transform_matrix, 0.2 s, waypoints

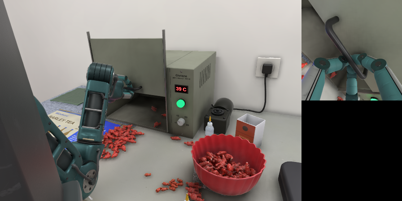R 480 -313 170, 59 -71 -37, -55 -70 46, 0, tips 0 -7 151, 5 3 151, -4 3 151. Camera -256 -140 441, 87 -30 -40, -36 -93 -7
matrix: 0.591 -0.546 0.594 0.480 0.070 -0.698 -0.712 -0.313 0.803 0.463 -0.375 0.170; gripper: 0.000; thumb: 0.000 -0.007 0.151; index: 0.005 0.003 0.151; middle: -0.004 0.003 0.151

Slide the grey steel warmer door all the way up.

matrix: 0.583 -0.549 0.599 0.478 0.086 -0.691 -0.718 -0.312 0.808 0.470 -0.356 0.186; gripper: 0.045; thumb: 0.000 0.023 0.129; index: -0.031 -0.017 0.115; middle: 0.030 -0.017 0.115
